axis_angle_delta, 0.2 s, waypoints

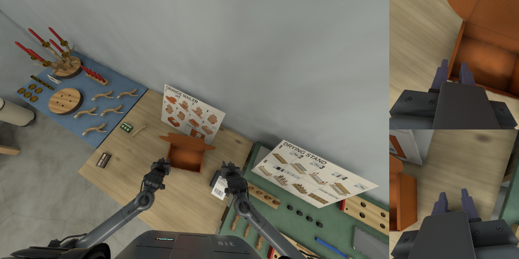R 315 -186 119, 54 -1 -84, -1 -100 0, 30. L 315 184 120, 54 0 -84, -1 -100 0, 26. Base. Camera 216 3 920, 36 2 -93, 6 -100 0

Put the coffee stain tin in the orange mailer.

right position: 0.0 0.0 0.0
left position: -0.2 4.3 -0.4; rotation: 0.12 0.85 -0.51 3.0; gripper: 6.6
base: 0.0 0.0 0.0
